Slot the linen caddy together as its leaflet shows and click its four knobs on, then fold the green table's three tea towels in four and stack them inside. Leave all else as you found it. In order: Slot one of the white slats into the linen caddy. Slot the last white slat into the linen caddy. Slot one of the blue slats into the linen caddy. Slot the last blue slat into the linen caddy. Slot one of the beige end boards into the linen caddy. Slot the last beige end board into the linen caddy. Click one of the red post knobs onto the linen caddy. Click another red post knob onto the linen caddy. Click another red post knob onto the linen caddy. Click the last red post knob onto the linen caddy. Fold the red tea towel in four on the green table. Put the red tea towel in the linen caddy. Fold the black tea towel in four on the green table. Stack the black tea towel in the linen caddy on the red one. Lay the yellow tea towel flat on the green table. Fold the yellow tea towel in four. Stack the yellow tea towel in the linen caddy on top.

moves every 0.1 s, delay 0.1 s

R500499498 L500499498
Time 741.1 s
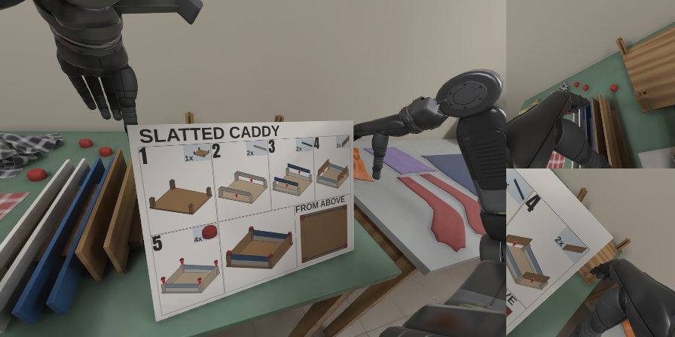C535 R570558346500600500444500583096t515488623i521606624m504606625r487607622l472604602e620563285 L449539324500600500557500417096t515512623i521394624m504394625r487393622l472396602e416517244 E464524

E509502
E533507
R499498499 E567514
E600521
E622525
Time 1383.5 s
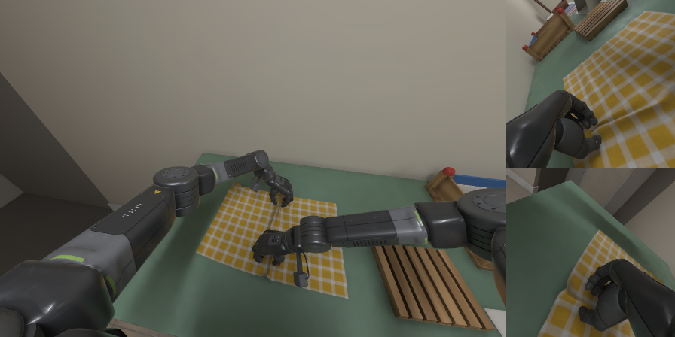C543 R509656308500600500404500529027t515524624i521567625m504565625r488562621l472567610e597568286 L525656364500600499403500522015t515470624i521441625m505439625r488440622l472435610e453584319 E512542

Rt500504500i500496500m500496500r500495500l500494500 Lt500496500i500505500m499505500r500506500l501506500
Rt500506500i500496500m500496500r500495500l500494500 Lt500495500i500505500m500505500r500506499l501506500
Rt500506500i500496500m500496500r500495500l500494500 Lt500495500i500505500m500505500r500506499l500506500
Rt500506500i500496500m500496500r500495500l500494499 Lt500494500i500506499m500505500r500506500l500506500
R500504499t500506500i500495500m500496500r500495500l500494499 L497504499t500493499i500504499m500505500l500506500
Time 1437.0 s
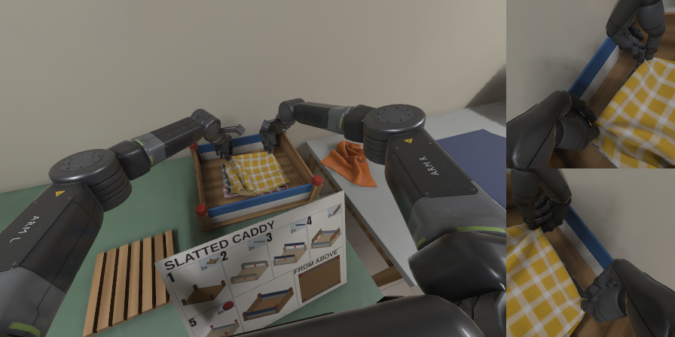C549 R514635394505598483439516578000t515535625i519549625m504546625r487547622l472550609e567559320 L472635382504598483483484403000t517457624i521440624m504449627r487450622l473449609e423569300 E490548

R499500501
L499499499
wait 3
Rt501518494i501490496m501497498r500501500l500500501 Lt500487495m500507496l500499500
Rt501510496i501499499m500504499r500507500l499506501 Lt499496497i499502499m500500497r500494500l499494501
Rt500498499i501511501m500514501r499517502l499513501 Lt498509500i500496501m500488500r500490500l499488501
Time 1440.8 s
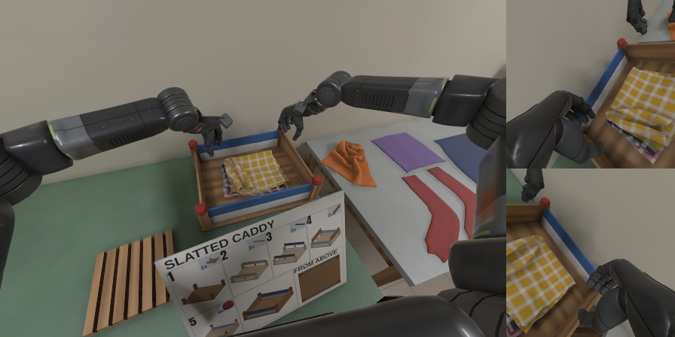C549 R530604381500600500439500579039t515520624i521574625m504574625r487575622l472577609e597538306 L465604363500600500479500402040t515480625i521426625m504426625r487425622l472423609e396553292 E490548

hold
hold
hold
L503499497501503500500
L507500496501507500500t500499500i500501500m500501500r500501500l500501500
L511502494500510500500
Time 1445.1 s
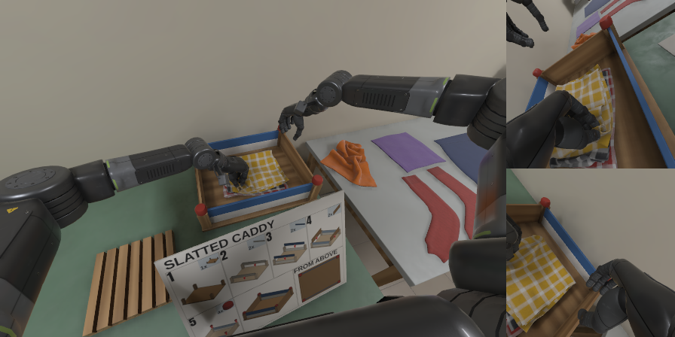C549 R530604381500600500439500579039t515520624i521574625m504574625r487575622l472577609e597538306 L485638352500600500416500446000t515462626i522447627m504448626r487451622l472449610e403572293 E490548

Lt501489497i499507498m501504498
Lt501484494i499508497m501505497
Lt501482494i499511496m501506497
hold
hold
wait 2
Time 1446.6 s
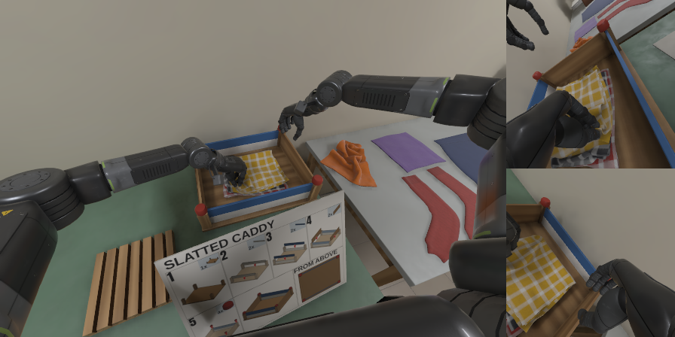C549 R530604381500600500439500579039t515520624i521574625m504574625r487575622l472577609e597538306 L483637352502600501413502451000t515461626i522448626m504448626r487453622l472451610e401573292 E490548

L489498496502508498500
L489499497501507497500
L489500497501506497500
L490501497501506497500
L490502497501506497500
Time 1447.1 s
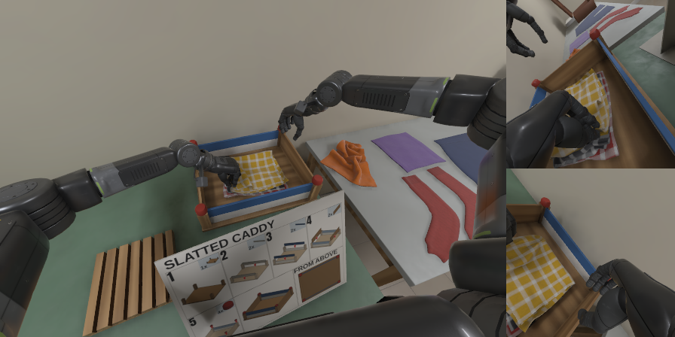C549 R531604381500600500439500579039t515520624i521574625m504574625r487575622l472577609e597538306 L478637350507600503408508462000t515461626i522448626m504448626r487453622l472451610e397576288 E490548

L492503496501505497500
L493502497501503498500
L495501498500502499500
hold
L499500499500501500500
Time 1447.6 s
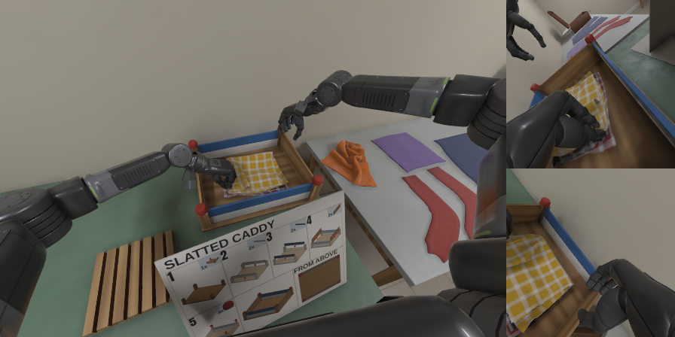C549 R531604381500600500439500579039t515520624i521574625m504574625r487575622l472577609e598538306 L474638350512599504406512469000t515462626i522448626m504448626r487453622l472451610e395579285 E490548

hold
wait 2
Lt501485495i499508497m500504498r500499500l500499500
Lt501495497i499499499m500497499r500492500l499495500
Lt500506499i499490500m500489500r500485500l499485500
Lt500510498i499487499m500488499r500484500l500484500
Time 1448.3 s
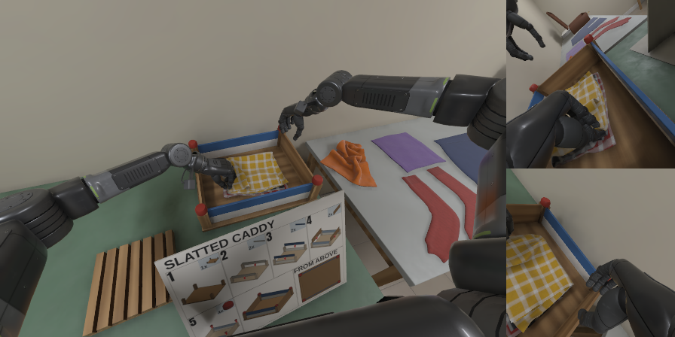C549 R531604381500600500439500579039t515520624i521574625m504574625r487575622l472577609e598538306 L474639350512599504405512470000t515462626i522447626m504447626r487451622l472449609e395580285 E490548

Lt500512499i499487499m500489499
Lt500507500i500494500m500495500r500494500l501494500
hold
hold
hold
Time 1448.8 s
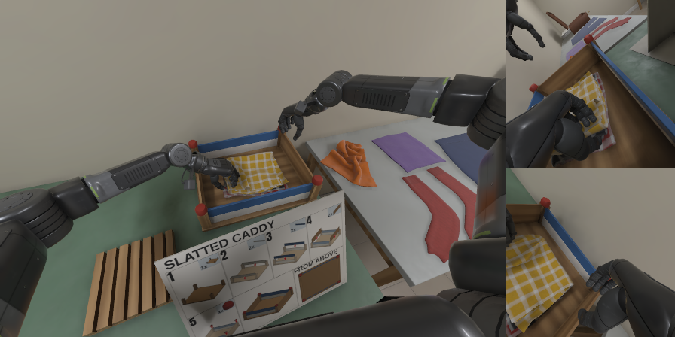C549 R531604381500600500439500579039t515520624i521574625m504574625r487575622l472577609e598538306 L474639350512599504405512470023t515472624i521434626m504434625r487434622l472433610e395580285 E490548

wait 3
L498497498l500499500
L496495498500499500500m500499500
L493492498500499501500
L492489497500498501500t500501500i500499500m500498500r500498500l500498500
L493486497500496501500
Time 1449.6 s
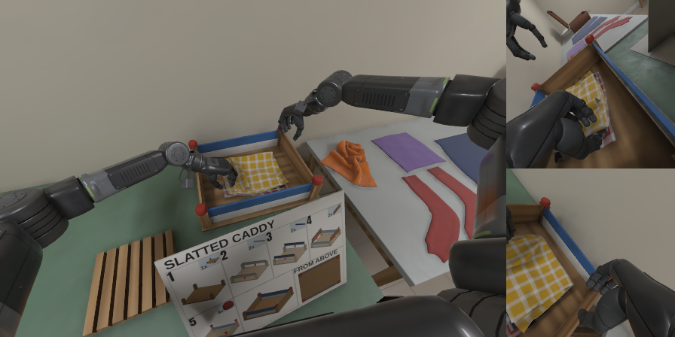C549 R531604381500600500439500579039t515520624i521574625m504574625r487575622l472577609e598538306 L472637349511599504406511469024t515472625i521434626m504434626r487434622l472432610e394579285 E490548

L494485498499494501500t500502500i500498500e493485500
L496484498499494502500m500499500l500499500
L497482498499493502500t500502500i500498500m500499500r500499500l500498500
L498482498499493502500m500498500r500498500
L498483499500493501500t500502500i500498500
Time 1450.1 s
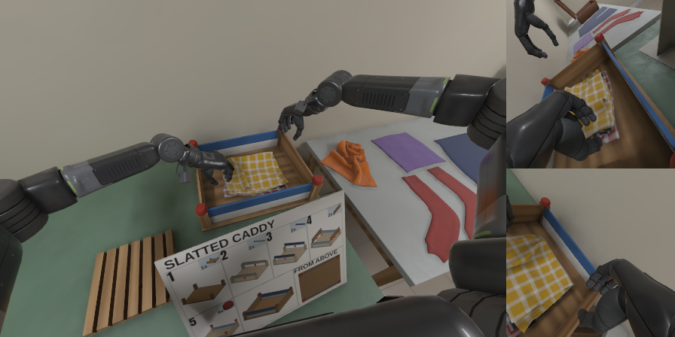C549 R531604381500600500439500579039t515520624i521574625m504574625r487575622l472577609e598538306 L470629349507600504409508459028t515475625i521432626m504432626r487431622l472429610e390571284 E490548

L498484499500494501500l500499500
L498486499499495501500t500502500m500499500r500499500l500499500
L499488498499496501500
L500492498500497501500
L500495499
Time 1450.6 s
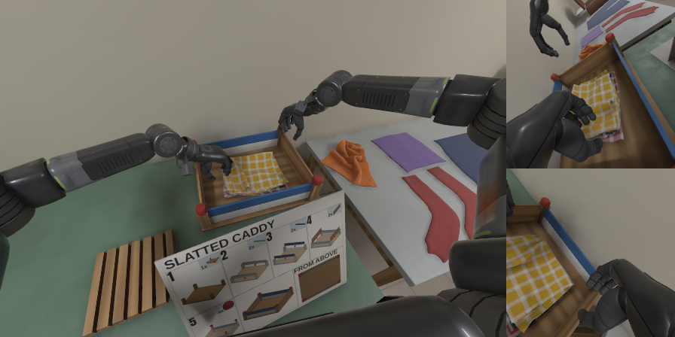C549 R531604381500600500439500579039t515520624i521574625m504574625r487575622l472577609e598538306 L469622349505600503414506450032t515477625i521430626m504430626r487429622l472428610e388566284 E490548

hold
hold
hold
R502496498t500499500i500501500m500501500r500501500l500501500 L498494498500498500500t500501500i500498500m500498500r501498500l500498500
R506493497t500497500i500503500m500503500r500503500l500503500 L495488496499495500500
R510489496 L492481495499492501500t500504500i500496500m500496500r500496500l500496500
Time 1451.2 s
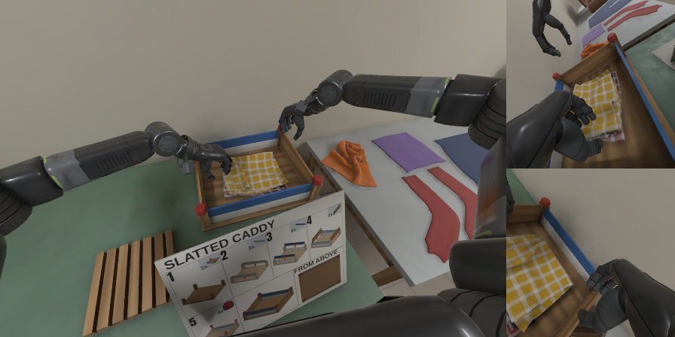C549 R531603381500600500439500579040t515519624i521575625m504575625r487575622l472577609e598538306 L469620348505600503415506448033t515477624i521429626m504429626r487428622l472427610e388565284 E490548

R513486496500501500500t501497500 L491476494499490501500t501502500i500499500m500499500r500499500l500498500
R515484495t501497500i500503500m500503500r500503500l500503500 L488472493499489501500t501506500i500494500m500495500r500495500l500494500
R516483495500501500500 L486471492499488501500t500501500i500499500m500499500r500499500l500499500e489478491
R517482495t500496500i500504500m500504500r500504500l500503500 L484470492499487501500t500506500i500494500m500494500r500494500l501494500e489479490
R517483494500501500500i500502500m500502500e506497495 L483471491499486501500t500501500i500499500m500499500r500499500l501499499e490482489
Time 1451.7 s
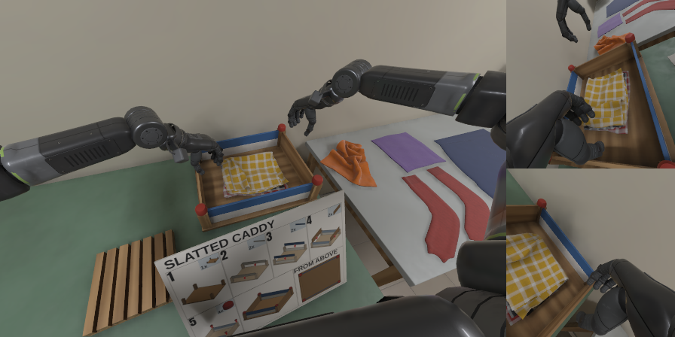C549 R539596379500600500440500580049t515515624i521579625m504579625r487579622l472582609e603537301 L463607346502600502427503432042t515482625i521424626m504425626r488424622l472422610e383556280 E490548

R518483494t500495500i500504500m500504500r500504500l500504500e511495488 L482472490499486501500t500507500i500494500m500494500r500494500l500494499
R518484493500501500500t500498500i500502500m500502500r500502500l500502500e511497488 L480472489499487501500t500501500i500499500m500499500r500499500l500499500
R518483494501502500500t500495500i500505500m500504500r500504500l500505500 L480473488499488501500t500506500i500494500m500494500r500494500l500495500
R518484494t500498500i500502500m500502500r500502500l500502500 L479475487499489501500t500501500i500499500m500499500r500499500l500499500
R518484494500502500500t500495500i500505500m500505500r500505500l500504500 L478476487499490500500t500507500i500493500m500493500r500493499l500494500
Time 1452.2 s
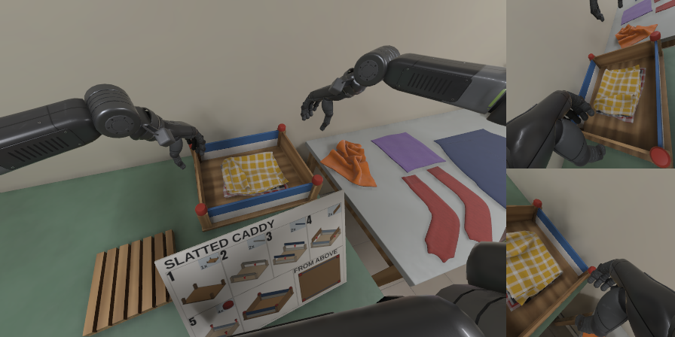C549 R549588377500600501442499582059t515510624i521584626m504584625r487584622l472587609e609535295 L453593341500600501445501416054t515487625i521419626m504419626r488418622l472416609e376548273 E490548

R518484494499503500500t500498500i500501500m500502500r500502500l501501500 L477477487500490500500t500502500i500499500m500498500r500498499l500498500
R517484494t500495500i500505500m500505500r500505500l501501500 L477479486500491500500t500507500i500493500m500493500r500493500l500495499
R518484493500502499500t500498500i500502500m501502500r500502500l500501500 L476478485500491500500t500503500i500498500m500498500r500498500l500498500
R519485493500503499500t500495500i500505500m501505500r500505499l500505499 L475480484499490500500t500507500i500493500m500493500r500493500l500493498
R519485493500503500500t500498500i500502500m500502500r500502499l500503499 L475482484500491500500t500503500i500497500m500497500r500497500l500497499
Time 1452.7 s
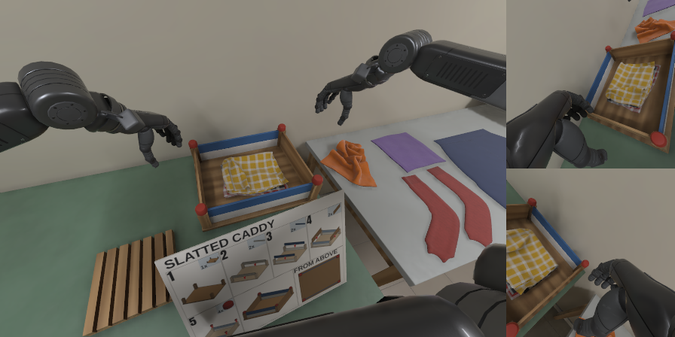C549 R559580374500600500445500584069t515505624i521589626m504589625r487589622l472590609e614535289 L441581334500600501461501408067t515494625i521413626m504412626r488412622l472410609e370544263 E490548

R517486494500502500500t500496500i500504500m500504500r500504500l500504498 L477484485500492500500t500505500i500494500m500495500r500495500l500496498
R515488494500502500500t500498500i500502500m500502500r500502500l500503499 L479486487500493500500t500504499i500496499m500497499r500497500
R512490495t500497500i500503500m500503500r500503500l500504498 L483490489499494500500m500497499r500497500
R508492496 L488493492499496501500t500502500l500498500e497494490
R504495498 L494496495500498501500m500499500e498496494
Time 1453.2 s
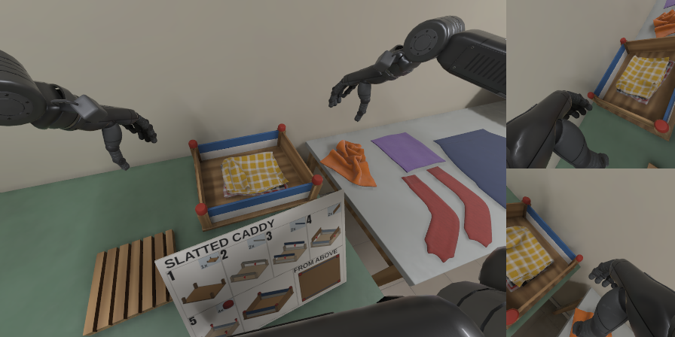C549 R566575372500600500448500586077t515501624i521593626m504593625r487594622l473593608e618536284 L430575328501600501473501404079t515500624i521406625m504407625r487406622l472405607e365542253 E490548

Rl499503499 L498498498500499500500
hold
hold
hold
hold
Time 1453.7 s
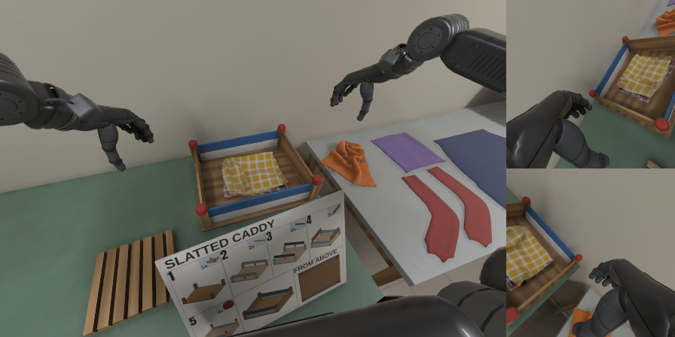C549 R567574371500600500448500586079t515500624i521594626m504594625r487595621l472596607e618536284 L429574327500600500475500403080t515501625i521406625m504406625r487406622l472404607e365542251 E490548

hold
hold
hold
hold
hold
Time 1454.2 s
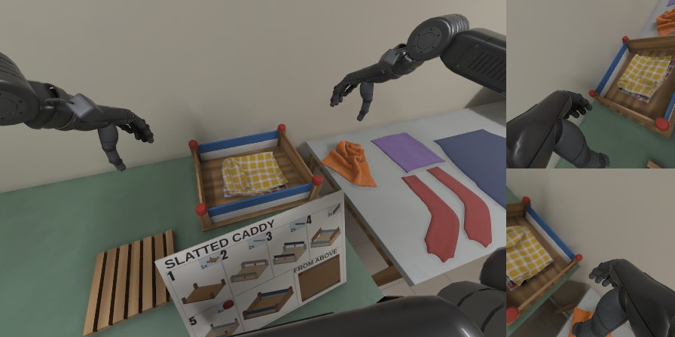C549 R567574371500600500448500586079t515500624i521594626m504594625r487595621l472596607e618536284 L429574327500600500475500403080t515501625i521406625m504406625r487406622l472404607e365542252 E490548

hold
hold
hold
hold
hold
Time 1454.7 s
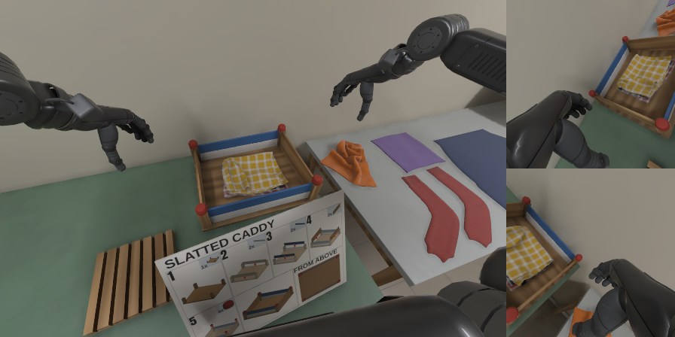C549 R567574371500600500448500586079t515500624i521594626m504594625r487595621l472596607e618536284 L429574327500600500475500403080t515501625i521406625m504406625r487406622l472404607e365542251 E490548

done
